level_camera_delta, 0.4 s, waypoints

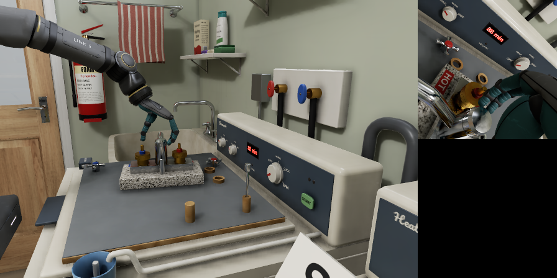R -132 203 778, -7 100 0, 100 7 -7, 61, tips 14 -11 102, 20 63 105, 6 63 105. Base. Camera 335, 0 25 97, 100 0 0

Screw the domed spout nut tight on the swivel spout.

R500500500500491500475t499525503m500500500 B500500500
